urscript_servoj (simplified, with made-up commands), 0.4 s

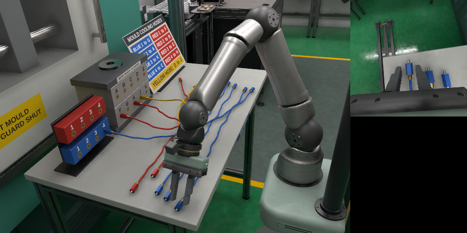R joints 24 24 82 121 -15 30 -22, 320 386 31, 4 50 -87, 100 -8 -1, 29. Torso joints 348. Base. Camera 47 943 664, 37 -77 -52, -92 -39 -8
servoj([0.4183, 0.4178, 1.4356, 2.1149, -0.2671, 0.5239, -0.3787])
rq_move(188)
set_torso([0.348])
set_base([0.000, 0.000, 0.0000])

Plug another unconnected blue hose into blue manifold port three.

servoj([0.3777, 0.4252, 1.3859, 2.1368, -0.2864, 0.4831, -0.3694])
